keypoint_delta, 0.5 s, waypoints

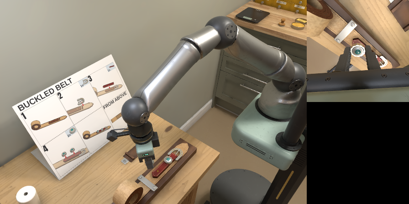R -15 705 521, 15 99 2, -15 0 99, 29. Camera 818, 0 66 75, 100 0 0

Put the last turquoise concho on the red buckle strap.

R533538493496501559482501489
